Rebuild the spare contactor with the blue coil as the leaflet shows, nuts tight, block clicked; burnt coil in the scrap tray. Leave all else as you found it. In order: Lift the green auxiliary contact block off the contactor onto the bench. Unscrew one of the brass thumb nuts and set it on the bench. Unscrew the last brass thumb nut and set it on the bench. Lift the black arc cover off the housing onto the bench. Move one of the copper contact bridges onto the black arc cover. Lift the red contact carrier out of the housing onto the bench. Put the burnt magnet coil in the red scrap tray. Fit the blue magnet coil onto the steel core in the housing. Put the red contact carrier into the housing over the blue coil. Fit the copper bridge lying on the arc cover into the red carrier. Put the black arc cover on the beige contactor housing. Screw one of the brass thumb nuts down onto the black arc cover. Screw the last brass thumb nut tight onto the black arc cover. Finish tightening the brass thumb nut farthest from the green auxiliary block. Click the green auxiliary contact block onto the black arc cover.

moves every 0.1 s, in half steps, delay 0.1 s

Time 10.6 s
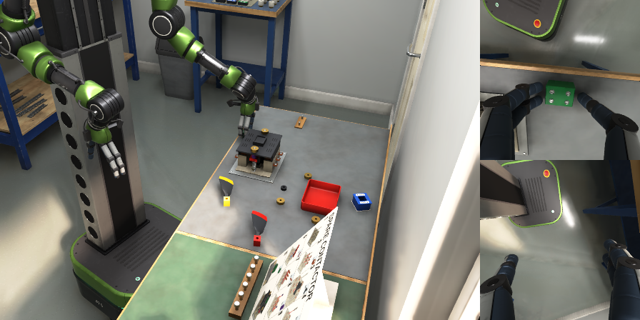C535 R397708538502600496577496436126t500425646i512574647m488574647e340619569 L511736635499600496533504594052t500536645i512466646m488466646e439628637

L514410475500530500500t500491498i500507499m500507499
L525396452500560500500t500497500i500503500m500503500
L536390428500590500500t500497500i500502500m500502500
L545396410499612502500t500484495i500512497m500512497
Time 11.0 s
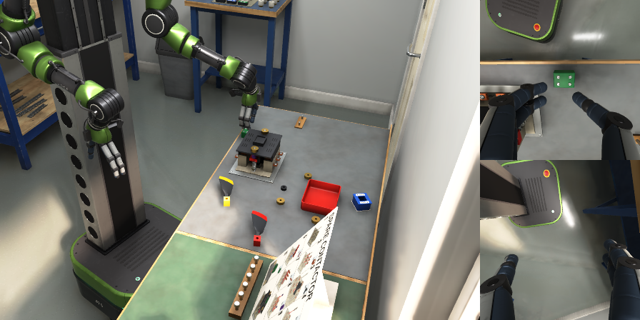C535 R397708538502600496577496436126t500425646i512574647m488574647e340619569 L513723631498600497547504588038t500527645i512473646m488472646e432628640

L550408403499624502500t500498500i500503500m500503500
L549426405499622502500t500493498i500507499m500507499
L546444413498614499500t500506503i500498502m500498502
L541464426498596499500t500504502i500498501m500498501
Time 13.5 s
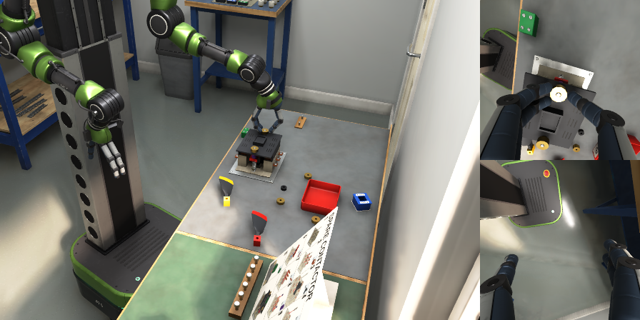C535 R397708538502600496577496436126t500425646i512574647m488574647e340619569 L527714604495600501599505485021t500519646i512481647m488481647e438628638

Lt500489495i500508497m500509497
Lt500481491i500514494m500516494
Lt500482492i500513495m500515494
hold
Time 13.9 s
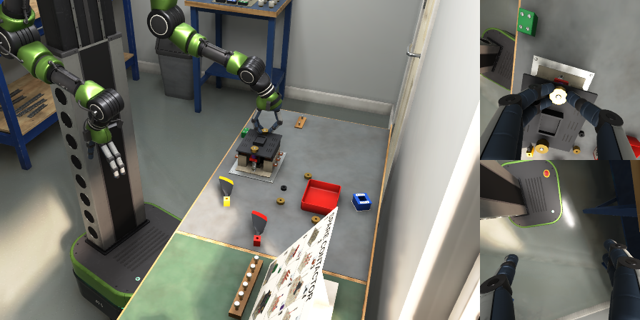C535 R397708538502600496577496436126t500425646i512574647m488574647e340619569 L527715604495600501599505485017t500517645i512484646m488482646e438628638

L497500501500482500500m500515495
L497500501500448500500
L497500501500416500500t500482492i500513495
L497500503500386500500t500480491i500515495m500517494
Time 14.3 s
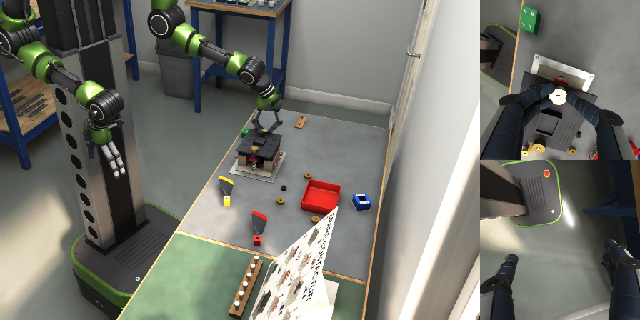C535 R397708538502600496577496436126t500425646i512574647m488574647e340619569 L527715604495600500600506495016t500516644i512484645m488483646e439628638

L497500503501366498500t500477489i500517494m500518493
L497500503501354498500t500475488i500517493m500519492
L497500503503348499500t500476488
L496500500502346501500
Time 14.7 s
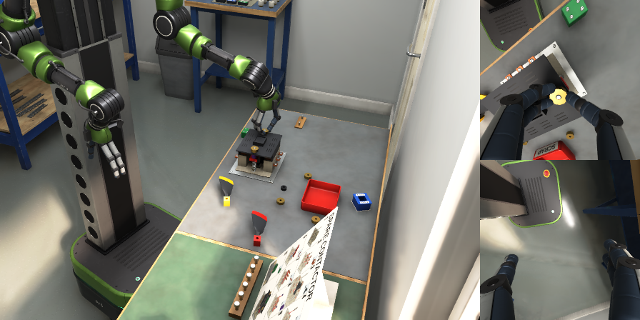C535 R397708538502600496577496436126t500425646i512574647m488574647e340619569 L527715604496600496579506562015t500516644i512485646m488484646e445628635

L496500500502346501500
L496500500502346501500
L496500499502346501500
L496500499501346503500
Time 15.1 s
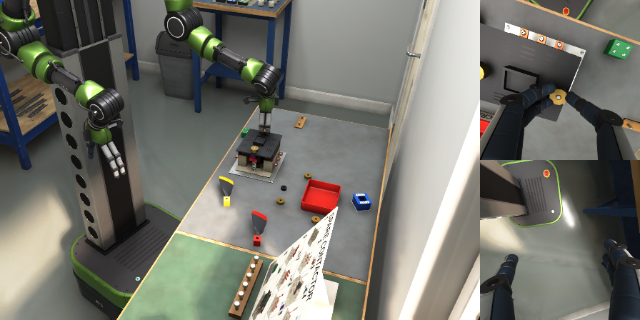C535 R397708538502600496577496436126t500425646i512574647m488574647e340619569 L526715604501600494501506600015t500516644i512485645m488484646e456627629

L496500499499346502500
L497500497499346502500
L499500497499346502500
L499500497499346502500
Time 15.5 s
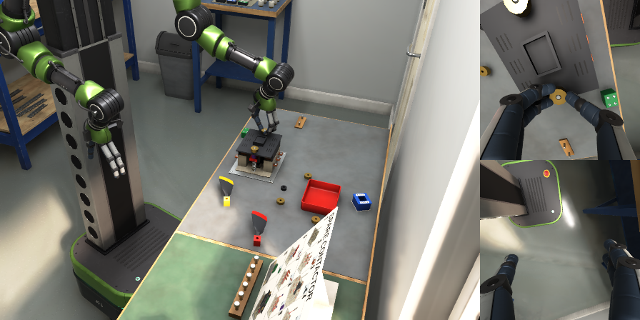C535 R397708538502600496577496436126t500425646i512574647m488574647e340619569 L526715604505600497423506563015t500516644i512485645m488484646e464625627

L499500497499346502500
L501500496497346501500
L501500498497346501500
L501500498497346501500
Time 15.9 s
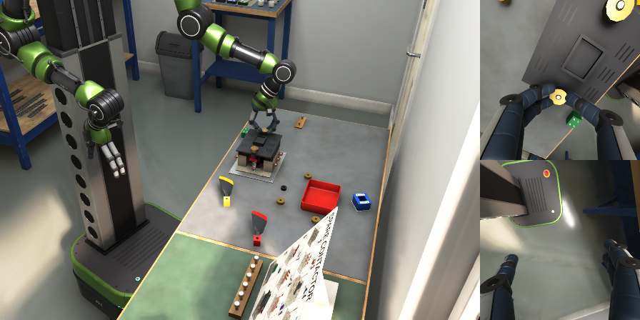C535 R397708538502600496577496436126t500425646i512574647m488574647e340619569 L526715603505600503405506469015t500516644i512485645m488484646e462626631

L503500499498346499500
L503500499498344499500
L502500501498344499500
L502500501496344499500
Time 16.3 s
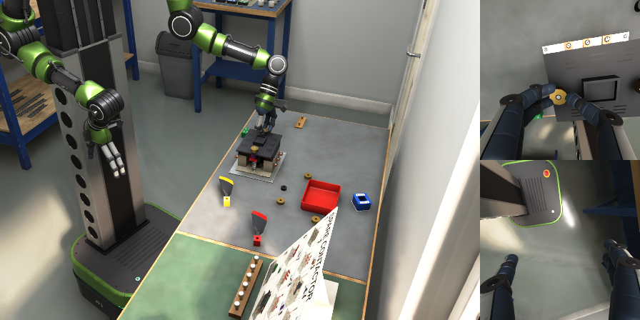C535 R397708538502600496577496436126t500425646i512574647m488574647e340619569 L526715603502600506455506411015t500516644i512485645m488484646e454627634

L501500503499346497500m500520491
L501500503499356497500
L501500503499372497500
L501500503497388497500t500480491i500515494m500517493
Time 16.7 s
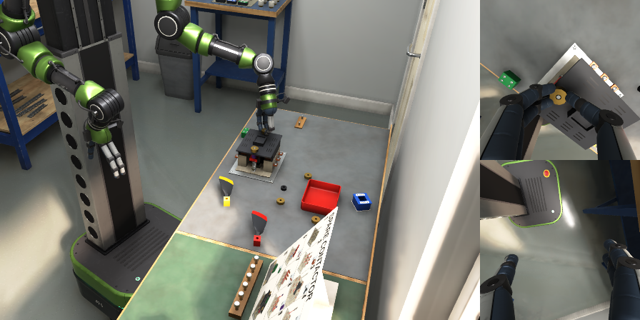C535 R397708538502600496577496436126t500425646i512574647m488574647e340619569 L527715603496600506550507413015t500516644i512485645m488484646e441628637

L499498502497420497500t500491497i500506498m500507498
L497496501499456497500t500501500i500499500m500499500
L497496501t500502500i500498500m500498500
L497496501501496498500t500502500i500497500m500497500
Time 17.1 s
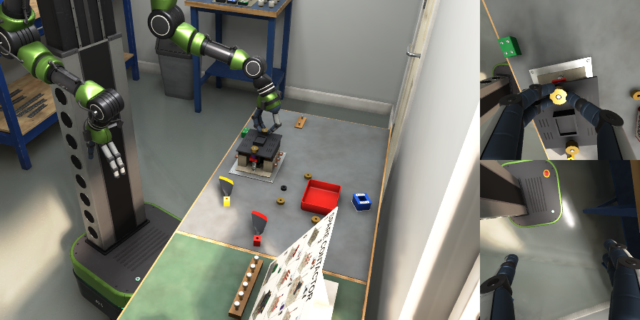C535 R397708538502600496577496436126t500425646i512574647m488574647e340619569 L527715603495600503581505442017t500518645i512484646m488483646e438628638

Lt500503500i500496500m500496500
L500498500
Lt500502499
Lt500502500i500497500m500498500
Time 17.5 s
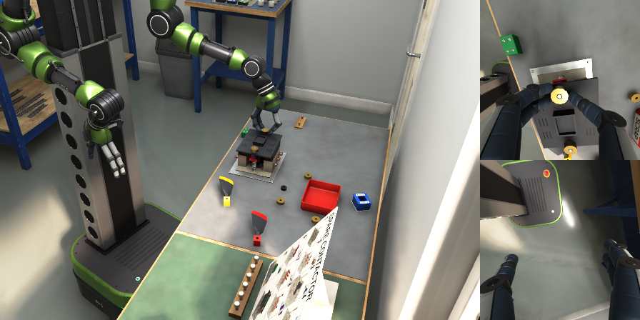C535 R397708538502600496577496436126t500425646i512574647m488574647e340619569 L527714603496600503582505443026t500522644i512479646m488478646e438628638

hold
L500500500500502500500t500502501i500498501
L497500501500528500500i500498501m500499500
L497498501500562500500
L498498499500594500500
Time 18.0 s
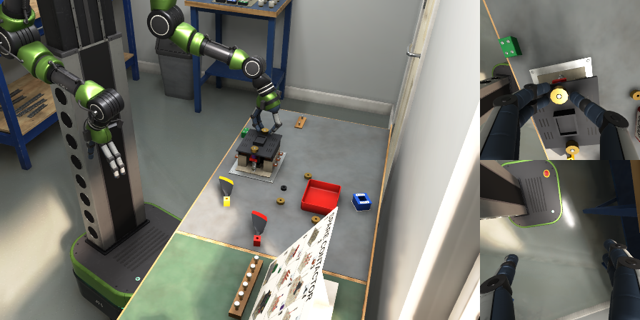C535 R397708538502600496577496436126t500425646i512574647m488574647e340619569 L526714603496600504573505432030t500524645i512477647m488477646e438628638

L501498498500618500500t500501500
L499498497500636500500
L501498498498648499500
L498498499497652501500
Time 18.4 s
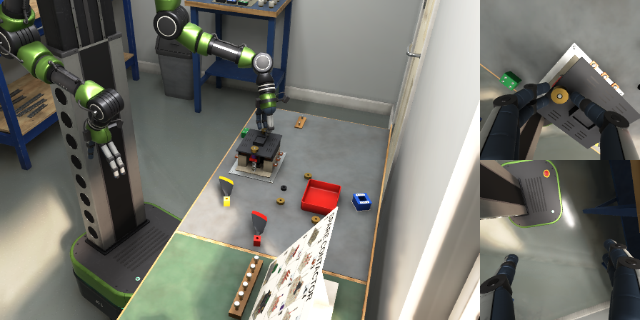C535 R397708538502600496577496436126t500425646i512574647m488574647e340619569 L526714603499600506519506402031t500525645i512476647m488477646e443628636

L498498499497652501500
L497498501499652502500
L497498503499652502500
L497498503501652503500
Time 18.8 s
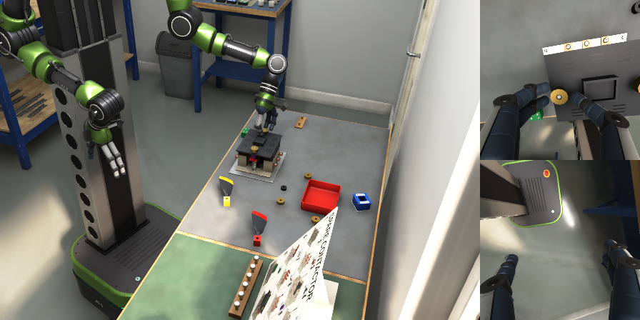C535 R397708538502600496577496436126t500425646i512574647m488574647e340619569 L526714603504600504436505424031t500525645i512476647m488477646e455627634

L497498503502652501500
L497498503502652501500
L497500503502652501500
L497498501502652501500
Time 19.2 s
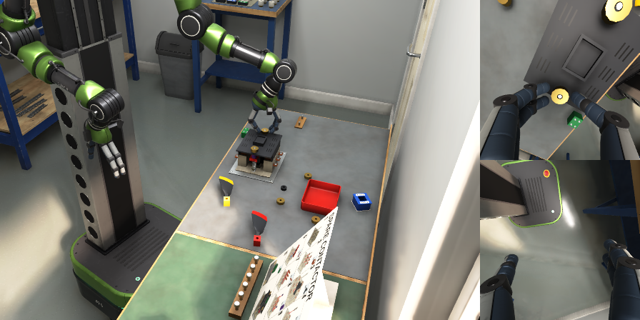C535 R397708538502600496577496436126t500425646i512574647m488574647e340619569 L526714604506600499400506503031t500525645i512476647m488477646e464625630

L497498501502652501500
L499498502502652501500
L499498502502652501500
L499498504502652501500i500501500
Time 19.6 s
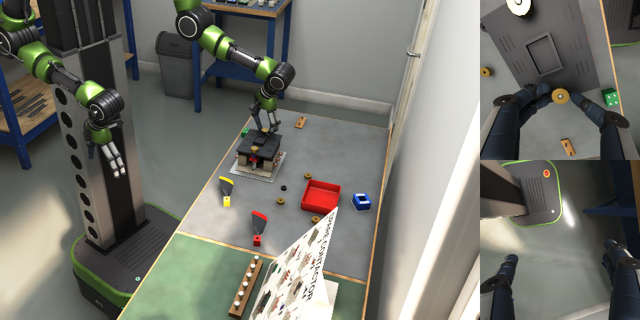C535 R397708538502600496577496436126t500425646i512574647m488574647e340619569 L527714604503600495449506586031t500525645i512476647m488477646e462625627

L499500502502652501500t500496499i500504499m500503499
L499502502502652501500t500498500i500501500m500501500
L499502502501652498500t500494499i500505499m500504500
L499502502501652498500t500498501i500503501m500502501
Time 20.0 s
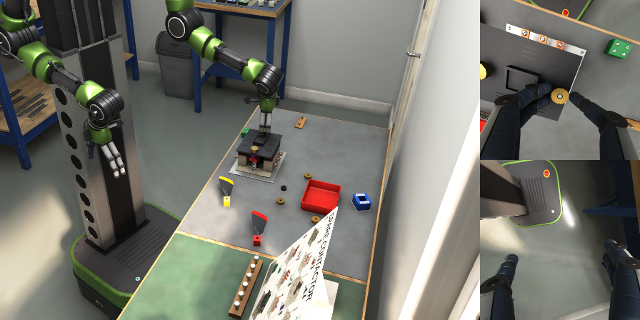C535 R397708538502600496577496436126t500425646i512574647m488574647e340619569 L527715604498600495524505597027t500523645i512478646m488478646e455627629

L499500502501652498500t500497500i500504500m500504500
L500500500501644498500t500497500i500504500m500504500
L502498501499602497500t500500501i500501500m500502500
L502498501499546497500t500495498i500504498m500503499
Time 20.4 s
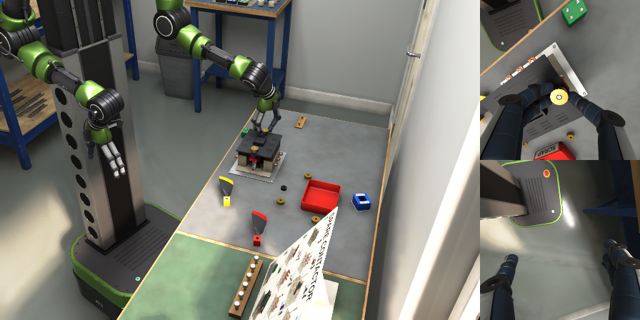C535 R397708538502600496577496436126t500425646i512574647m488574647e340619569 L527715604495600498590506544021t500520645i512482647m488482646e444628635

L499498502498468499500t500489495i500509496m500507497
L497500501498406499500
L497500501500366500500t500491497m500507498
L497498501501350498500t500489496i500509497m500508497
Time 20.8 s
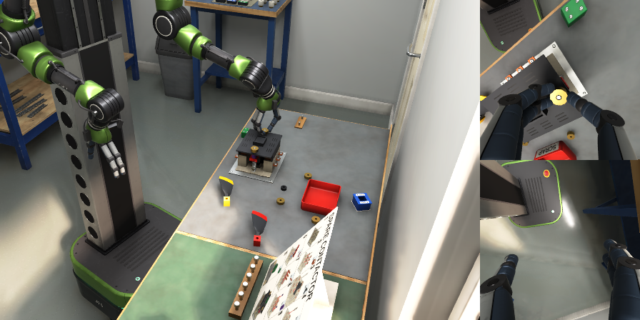C535 R397708538502600496577496436126t500425646i512574647m488574647e340619569 L527715604495600496580506560017t500518644i512484645m488484645e444628636

L496498500502346501500t500487496i500511497m500509497
L496498500502346501500t500486495i500512497m500510497
L496498500501346503500
L496498500501346503500i500511496
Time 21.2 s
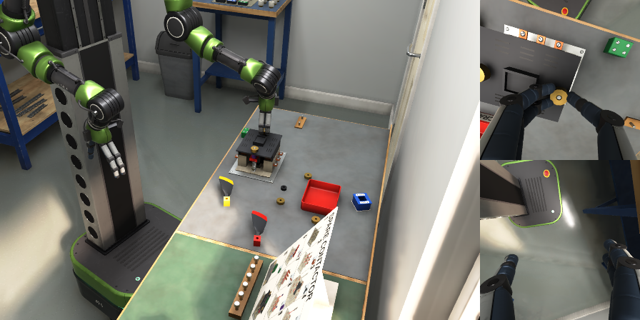C535 R397708538502600496577496436126t500425646i512574647m488574647e340619569 L526715604501600494493506600016t500517644i512485646m488485646e457627628

L496498499501346503500
L496498499501346503500
L496498499501346503500
L496498499499346502500
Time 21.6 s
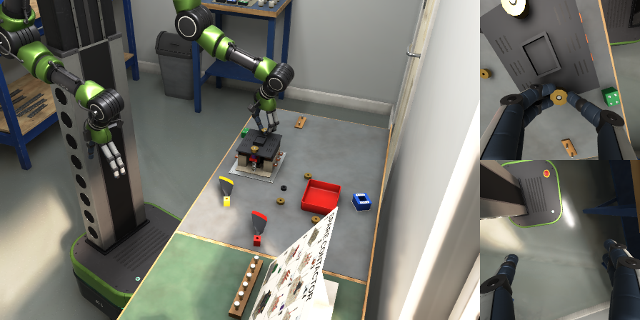C535 R397708538502600496577496436126t500425646i512574647m488574647e340619569 L526715604505600497425506566016t500518644i512485646m488485646e463625627

L497498497499346502500
L499498497499348502500
L499498497497348501500
L499500497497348501500
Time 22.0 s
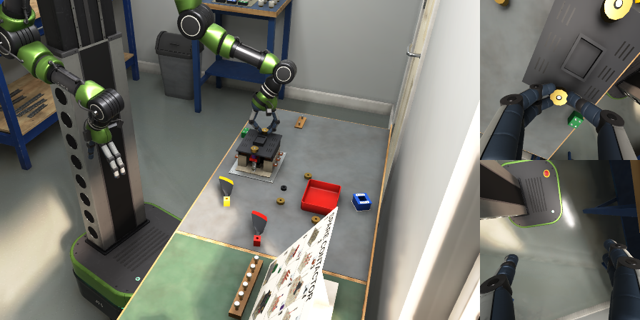C535 R397708538502600496577496436126t500425646i512574647m488574647e340619569 L526715603506600502402506482016t500517644i512485646m488485646e465625629

L501498498497348501500
L501498498499348502500
L501500498500348500500
L501500498500348500500
